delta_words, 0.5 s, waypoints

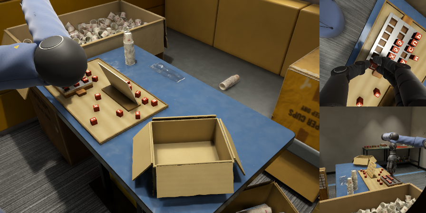R -428 656 1011, -3 99 15, 41 -12 90, 10, tips 0 -18 176, 15 9 175, -15 20 179. Base. Camera 1492, 0 62 78, 100 0 0

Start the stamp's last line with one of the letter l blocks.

R left 1 down 11 away 1 tipaway 0 close 10t500506497i500500500m500489496
